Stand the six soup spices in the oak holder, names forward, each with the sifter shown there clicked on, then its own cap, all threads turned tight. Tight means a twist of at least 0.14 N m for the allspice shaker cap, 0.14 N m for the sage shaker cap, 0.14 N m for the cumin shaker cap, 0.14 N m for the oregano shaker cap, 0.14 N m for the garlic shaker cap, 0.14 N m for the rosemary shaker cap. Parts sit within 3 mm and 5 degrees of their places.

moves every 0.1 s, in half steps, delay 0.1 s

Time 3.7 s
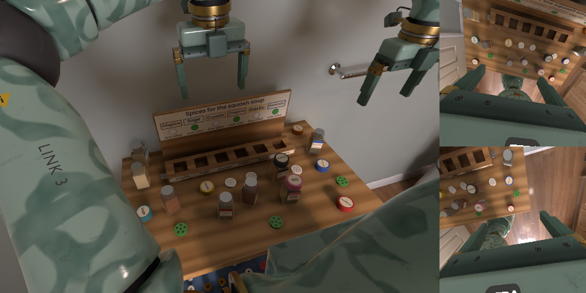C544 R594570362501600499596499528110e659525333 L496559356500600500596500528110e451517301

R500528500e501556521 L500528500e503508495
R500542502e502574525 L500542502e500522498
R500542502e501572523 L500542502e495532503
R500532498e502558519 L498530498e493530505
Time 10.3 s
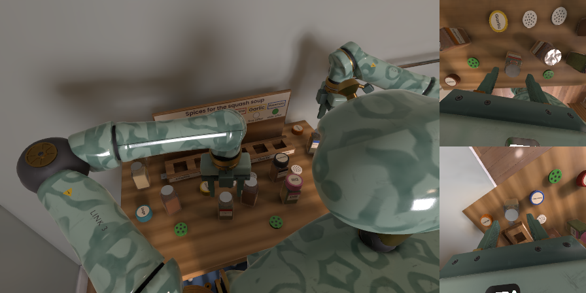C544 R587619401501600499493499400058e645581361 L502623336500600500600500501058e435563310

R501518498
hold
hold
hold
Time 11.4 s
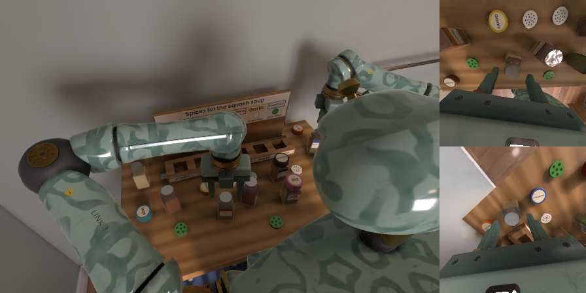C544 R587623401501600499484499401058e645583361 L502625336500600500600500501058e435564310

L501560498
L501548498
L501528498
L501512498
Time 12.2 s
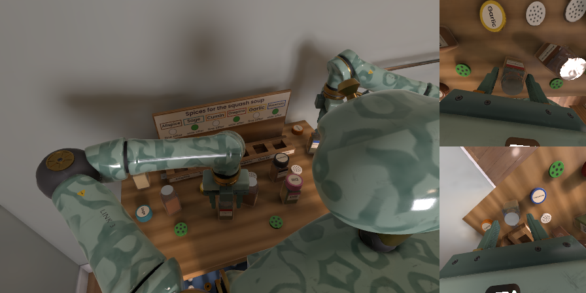C544 R587623401501600499484499401058e645583361 L502637336500600500600500501053e435572313

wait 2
L501496498500500500492
L501478498
L500454500500498500500
L500426500500496500500
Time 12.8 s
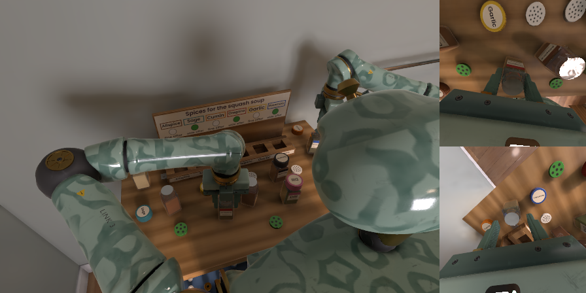C544 R587623401501600499484499401058e645583361 L502636336500600500600500501044e435571313

L500404500500492500500
L500392500500492500500
L502394507500492500500e516438478
Re498506499 L511414536500492500500e531458502
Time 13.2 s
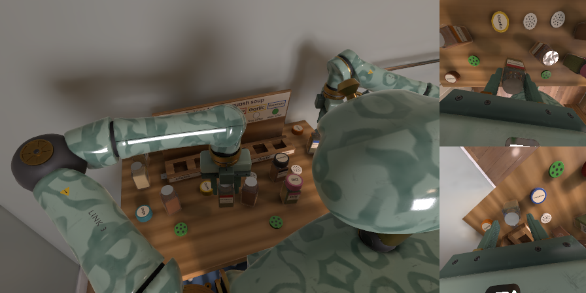C544 R587623401501600499484499401058e645583361 L502618337501600500600499505044e436559308

L520440569500490500500
L527472592500490500500
L527490603502490501500
L527500603502490501500
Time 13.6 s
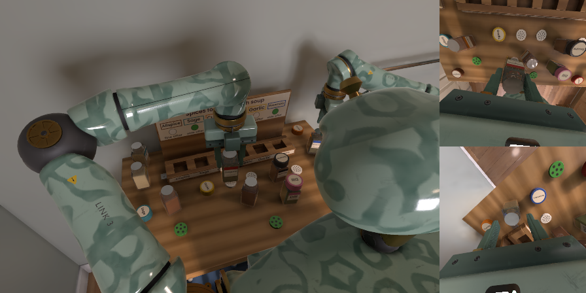C544 R587623401501600499484499401058e645584361 L506604349501600499599499512044e444552312

L529502604502492501500
L530506606502492501500
L529514604502490501500
L527530599503490499500
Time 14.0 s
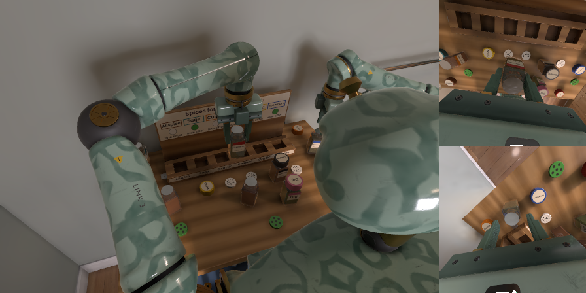C544 R587623401501600499484499401058e645584361 L512605371500600498598500518044e459555323

L525546592504492499500
L521568573504492501500
L515580552502490501500
L509574529
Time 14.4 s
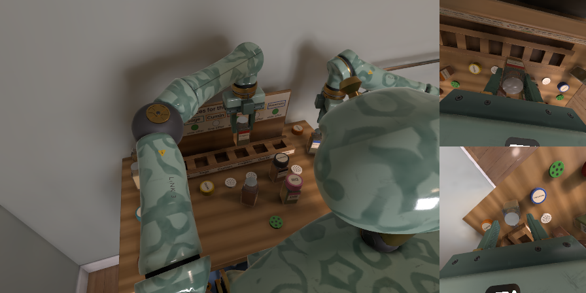C544 R587623401501600499484499401058e645584361 L517613389500600499597500524044e473563332

L502556511502496501500
L499530502
hold
hold
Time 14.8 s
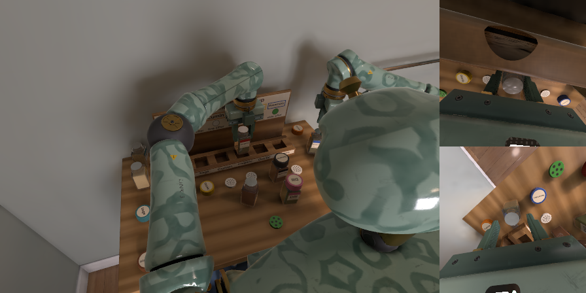C544 R587623401501600499484499401058e645584361 L518625393500600500596500528044e476571335

hold
hold
hold
L501498496
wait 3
L498506499501500498500
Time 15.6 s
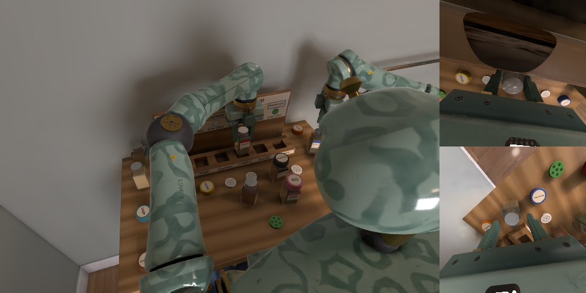C544 R587623401501600499484499401058e645584361 L518626393500600500596500528044e476571335

L498516499
L498520499
L499520497
L499522497
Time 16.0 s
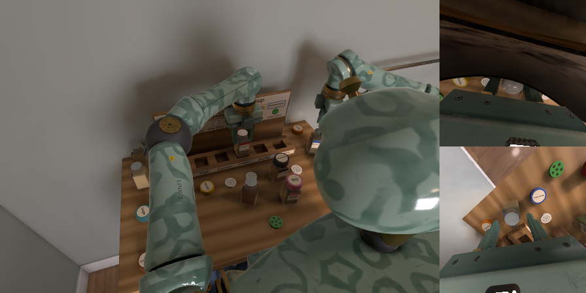C544 R587623401501600499484499401058e645584361 L517629393501600500596499528044e475573335

L501526498
L500522500
L501514498
hold
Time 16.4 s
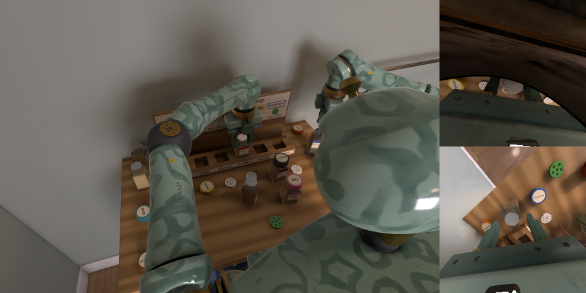C544 R587623401501600499484499401058e645584361 L517634393501600500596499528044e474576335

hold
hold
L500500500500500500511
hold
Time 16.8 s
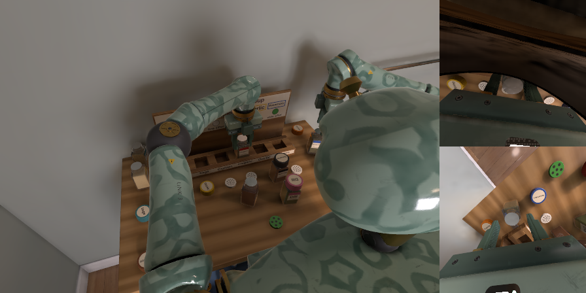C544 R587623401501600499484499401058e645584361 L517634393501600500596499528049e474576335

R500502500 L501496498
R497516501502500501500 L501478498
R495536502 L499458497
R497552503 L491442497500504500500
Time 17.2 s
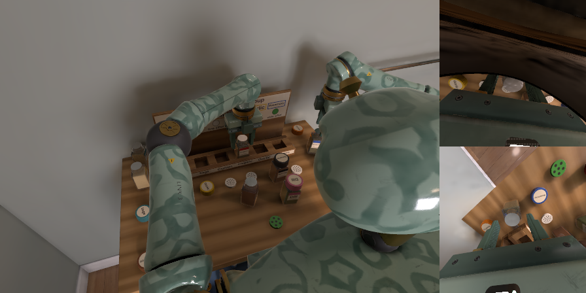C544 R587626401501600500484500401058e645585361 L517632393501600500596499528055e474575335

R497558501 L479438493500512500504
R501546498 L460454486500522500500
R501528498502500501481 L444478478500532500500
R500512500 L432492476500536500500
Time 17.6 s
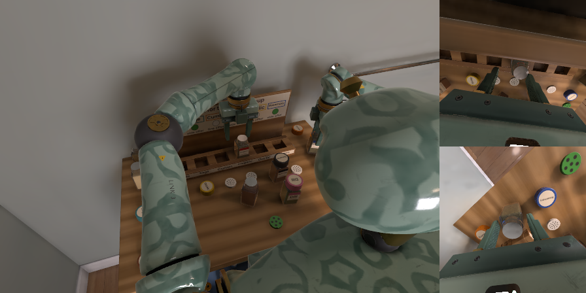C544 R587636401501600500484500401055e645591361 L512622391501600500599499517059e470570333

L430496475500538500500
R498504499500500500492 L431498478500538500500
L431500478499536502500
L432500476499536502500
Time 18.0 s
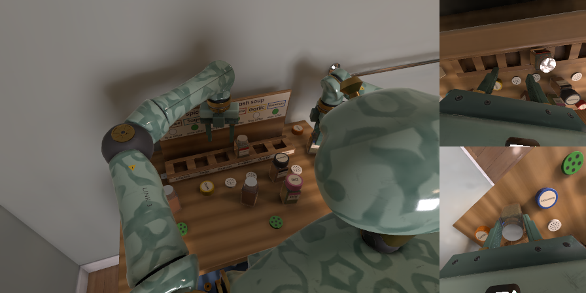C544 R586637401500600500484500401044e646591361 L497621386501600500599499489059e456571328

R498500499 L432500476500536500500
R498484499500498500500 L431500478500538500500
R492462499500492500500 L431500478499538502500
R469442498500482500500 L432498476499536502500
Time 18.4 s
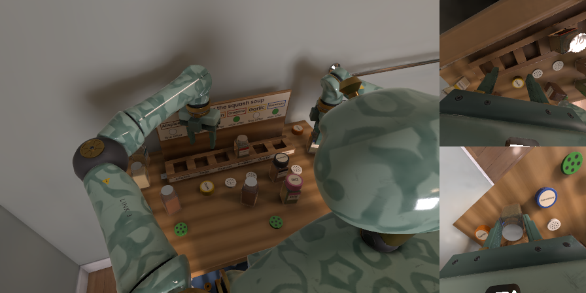C544 R586635401501600500485500401043e646591361 L483621381501600500593500463059e445574322

R442438496500472500500 L431498473500536500500
R414454497500466500500 L430500475500536500500
R401476499500466500500 L432500476500536500500
R396492499500466500500 L434498477499536502500
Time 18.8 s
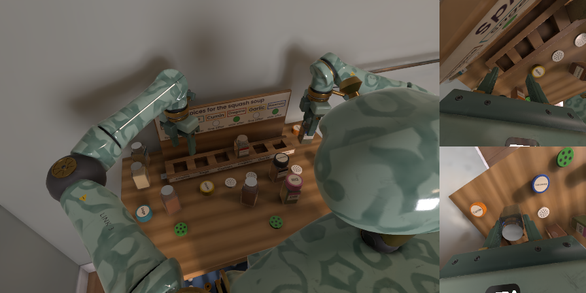C544 R573625401501600500506500400043e637584365 L469621376500600501580500440059e435578315

R403496498502468501500 L432498476499538502500
R427502497502476501500 L432500476500538500500
R454506499502486501500 L432500476500536500500
R481506500 L432500476499536502500
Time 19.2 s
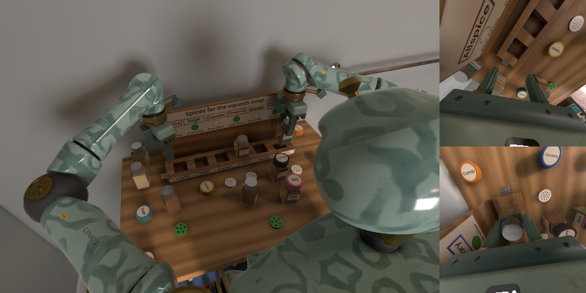C544 R555625401501600500526500403043e620582370 L454621372501600500561500421059e428581307

R496502499500498500500 L432496476499536502500
L432498476499536502500
L434500477500536500500
L449508482500528500500
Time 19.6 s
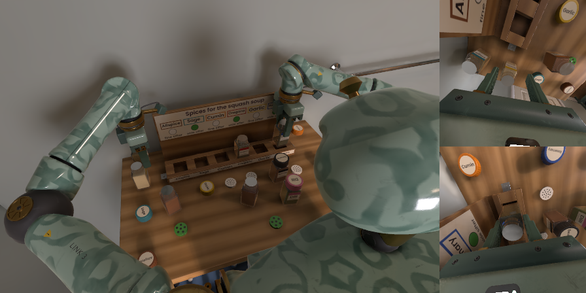C544 R554626401501600500527500404043e618582370 L440621367500600500538500407059e423584300

L469514487500518500500
R500498500 L487510493501508503500
L497502497
L500498500500500500500
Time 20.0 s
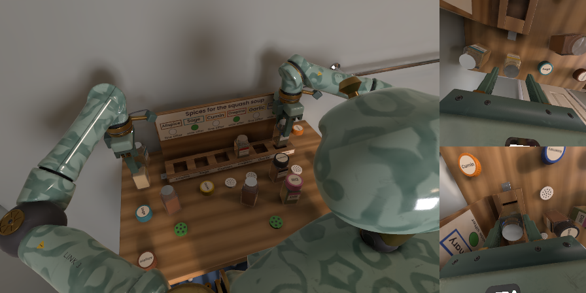C544 R553626401501600500527500404043e618582370 L434623365500600500527500404059e421587296

hold
L500498500500500500500
L501498498
R501506503499500502500
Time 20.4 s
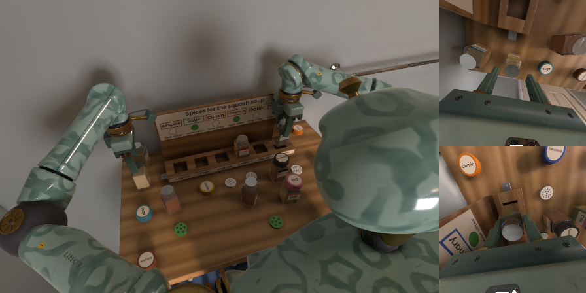C544 R553626401501600500527500404043e618582370 L434623365500600500527500404059e421587296

R500514506499500504500e499520502
R500520506
R499520502
R501522498
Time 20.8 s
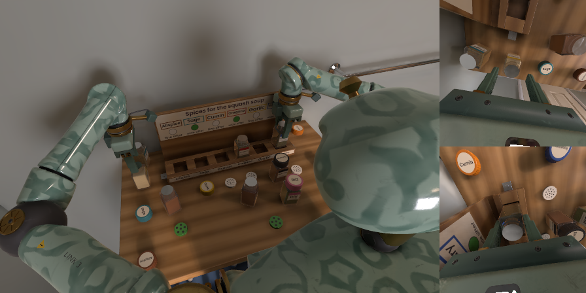C544 R553629402499600499527499404043e618585370 L434623365500600500527500404059e421587296

R501526498
R501524498
R501516498
R501506498
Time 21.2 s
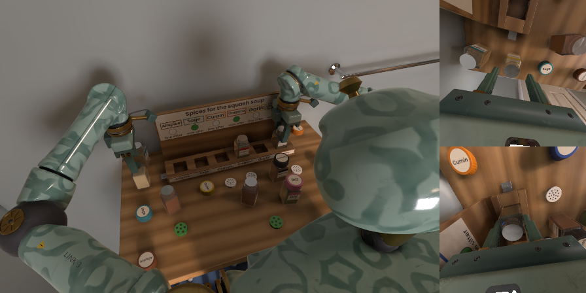C544 R553634402499600499527500404043e618588371 L434623365500600500527500404059e421587296

hold
hold
R501500498500498500511
hold
R500500500500500500500
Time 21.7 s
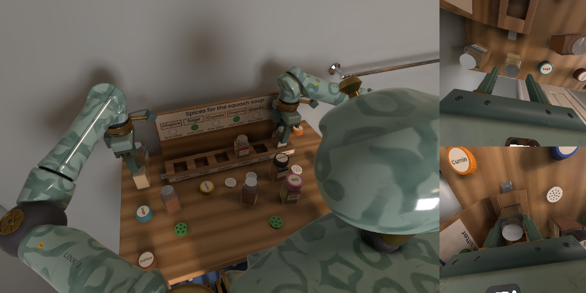C544 R553635402499600500528500404054e618589371 L434623365500600500527500404059e421587296

hold
R501496498 L500502500
R501478498 L499518502
R501458496500500500497 L499536502
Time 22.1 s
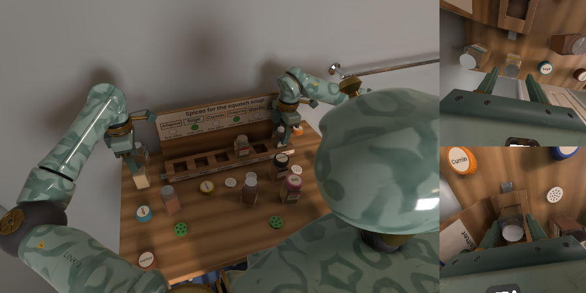C544 R553635402499600500528500404054e618589371 L434623365500600500527500404059e421587296

R510440489500498500500 L500552500
R525434477500494500500 L498558499
R549450458500490500500 L501546498
R569476442498488499500 L501528498500500500480
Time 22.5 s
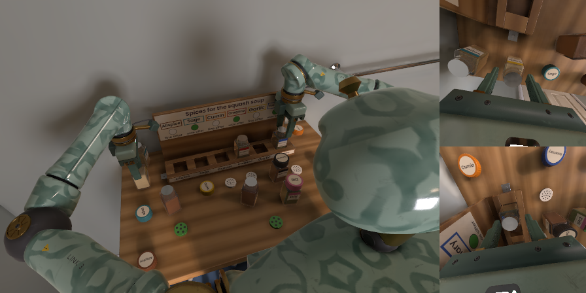C544 R556624400499600500529500404051e621582370 L434633365500600500527500404059e421592296

R581492433498486499500
R584498430498486499500e590512466
R582500429498484499500
R582504431498484499500 L501502498500500500492
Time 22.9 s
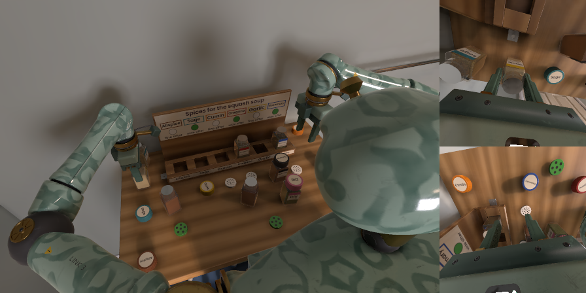C544 R571621387499600500538500408051e638581364 L434637365500600500527500404044e421594296

R582510431498486499500
R579520433498486499500 L501500498
R575536438498486499500 L502480501500496500500
R567554443498484499500 L504454501500490500500
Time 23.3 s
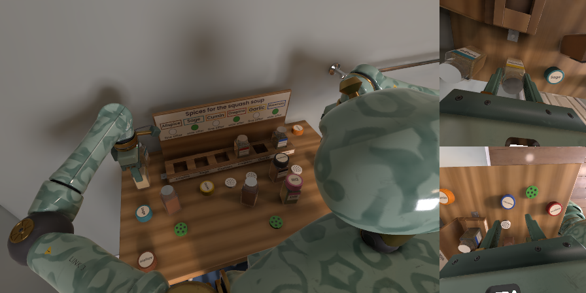C544 R588623374499600500548500412051e656584353 L434637365500600500527500404044e420594296

R552572455499486497500 L512420502500478500500
R537582468499486497500 L523400506500468500500
R519570483500490500500 L542396513500464500500
R506552494500494500500 L561406519500464500500
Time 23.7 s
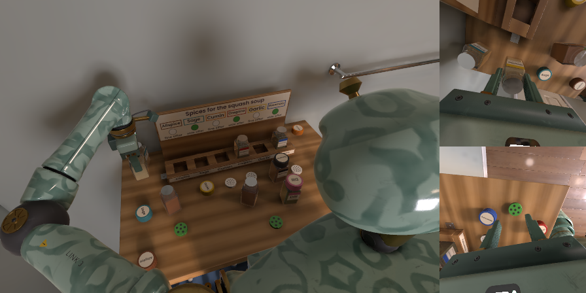C544 R599637364500600499557499418051e667589342 L436623366500600500540500408044e421586298

R501526498 L577420523500462500500
L588434527500462500500
L597450530500462500500
L605462533500462500500
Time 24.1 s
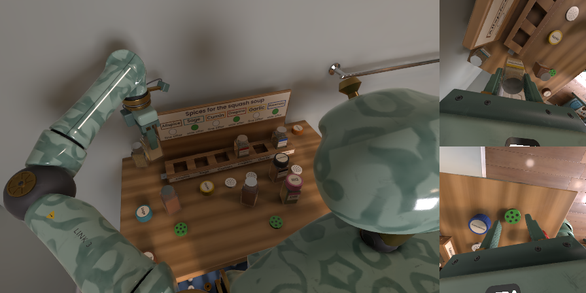C544 R600644364500600499559499419051e668592341 L451606371500600500563500423044e429571306

L607474534500462500500e562470552
L609482532500462500500e567474551
L609490532501464498500e571472544
L609494532503464499500e574476543
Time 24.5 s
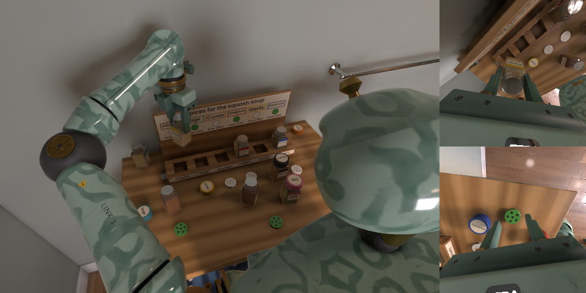C544 R600644364500600499559499419051e668591341 L473600378499600499582500443044e442563316

L609498534502462501500
L609500534500462500500
L609502534500462500500
L609506534503462499500
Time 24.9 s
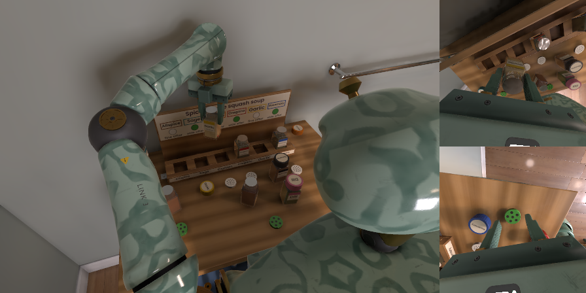C544 R600644364500600499559499419051e668591341 L496600386499600499594500467044e460558325

L607516534503462499500
Re500498500 L605526533503464499500e603534532
L599540531502464501500e601558532
L590558528500462500500e600562523
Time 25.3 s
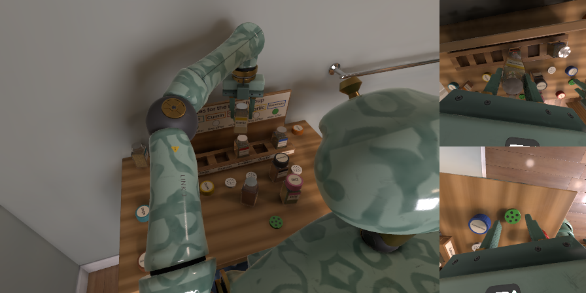C544 R600644364500600499559499419051e668591341 L518603393499600500600501494044e482560332

L572578523500462500500
R501500498 L552588516503464499500
L526580509503472499500
L509560505501482498500
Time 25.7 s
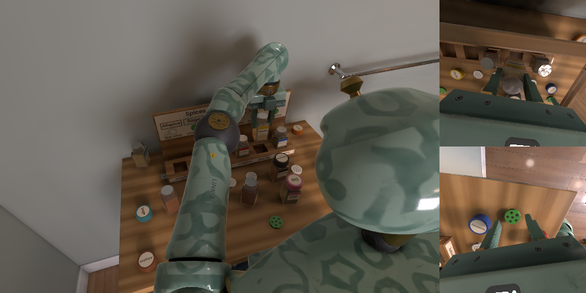C544 R600644364500600499559499419051e668591341 L534617398499600499598501521044e499572336

L499532502
hold
hold
hold
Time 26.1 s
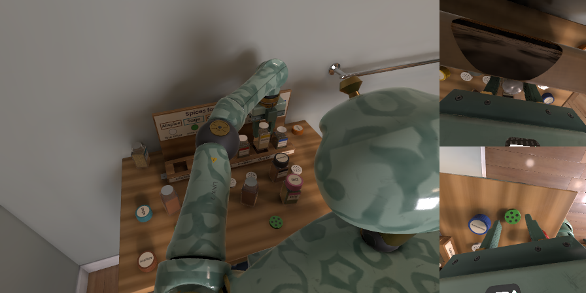C544 R600644364500600499559499419051e668591341 L535626399500600500596500528044e499577337

L499508497502500501500
L498516495
L498520495502502501500
L499518497
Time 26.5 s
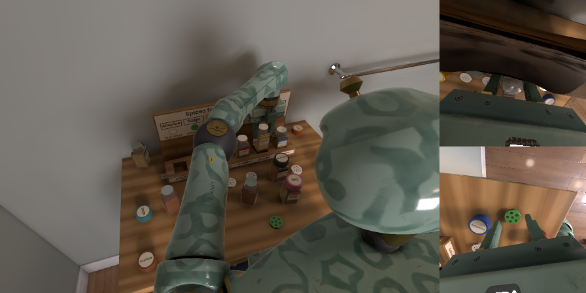C544 R600644364500600499559499419051e669591340 L535628398499600501596500528044e497577337

L501522498
L501526498
L500522500
L500514500
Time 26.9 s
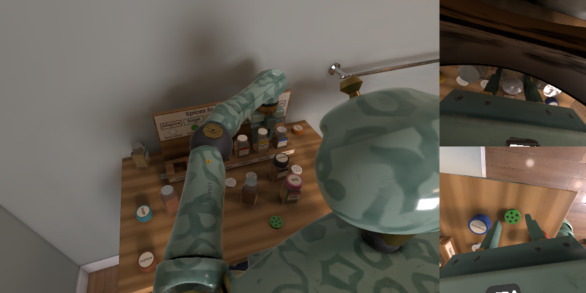C544 R600644364500600499559499419051e669591340 L535633398499600501596500528044e495580337

hold
hold
L499502497500500500511
hold
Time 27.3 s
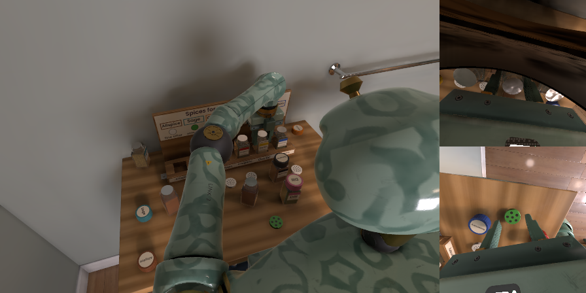C544 R600644364500600499559499419051e668591341 L535635398499600501596500528044e495581338

hold
hold
L501494498
L501478498
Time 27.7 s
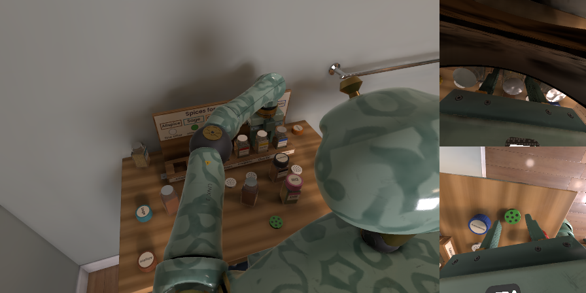C544 R600644364500600499559499419051e668591341 L535635398499600501596500528055e495581338

L499458496500500500504
L495440483500506500500
L489434464500514500500
L480452436500524500500
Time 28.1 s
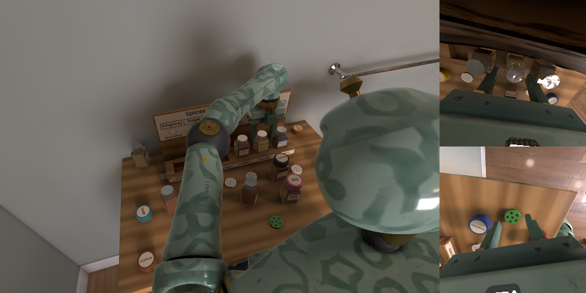C544 R600644364500600499559499419051e668591341 L534626396499600501597500525059e494577337

L473478410500532500500e395462484
L469494396499536502500e395472478
L468498391497538501500e407484475
L468498393497538501500e418494475
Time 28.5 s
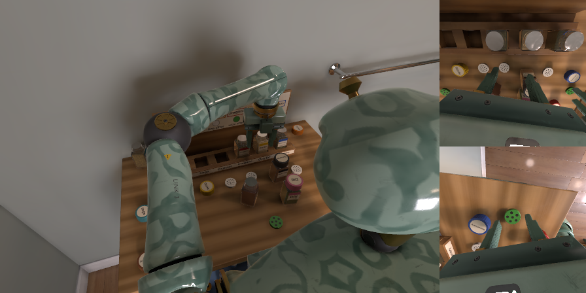C544 R600644364500600499559499419051e669591340 L529621378499600502600501502059e475569334

L468498393497536501500
L469500396497536501500
L471502401496534501500
L479508427496526501500
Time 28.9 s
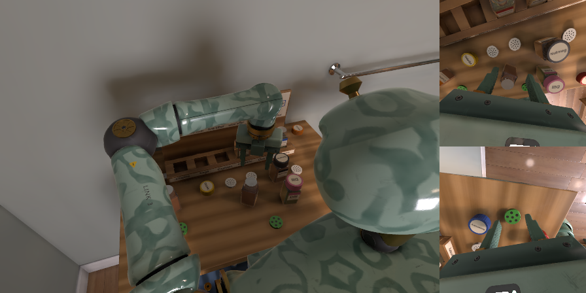C544 R600644364500600499559499419051e669591340 L523621356499600502597501476059e459568328

L488514456497516501500
L496512482498508499500
L498504493
hold
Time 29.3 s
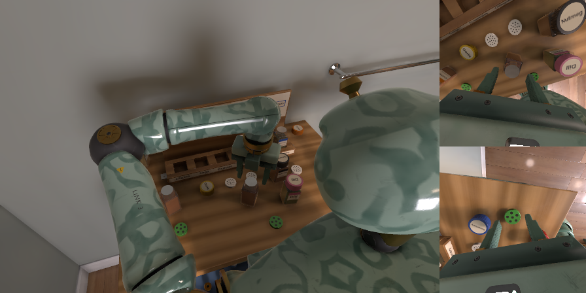C544 R600644364500600499559499419051e669591341 L521623349499600501594501466059e453569326

hold
L500518500
L497540501497500501500
L498556499
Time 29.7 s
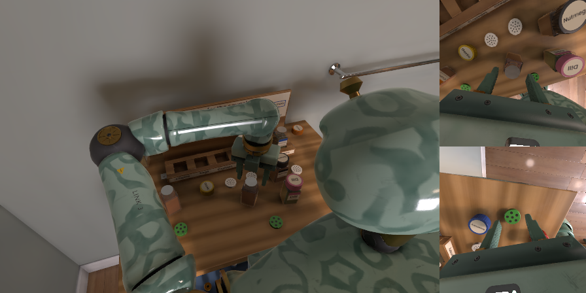C544 R600644364500600499559499419051e668591341 L521626348499600501594501466059e453570326

L500558500e497550509
L501544498
L501528498
L500512500
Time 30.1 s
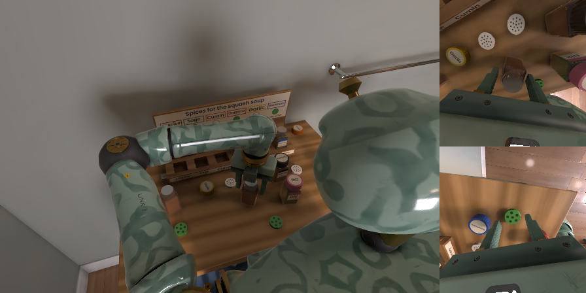C544 R600644364500600499559499419051e668591341 L520636349499600500594501466059e452578328

hold
hold
L499498497501500498480
hold
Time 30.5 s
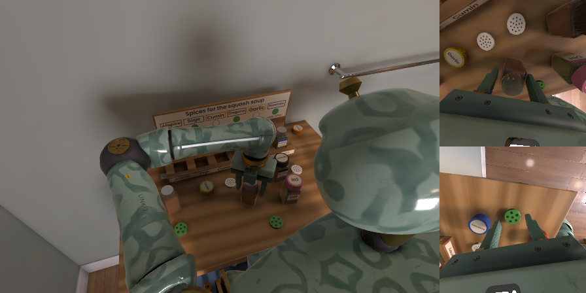C544 R600644364500600499559499419051e669591341 L520637349499600500594501466058e452580328

L501500498500500500500
hold
L500496500500500500492
L500480500500502500500
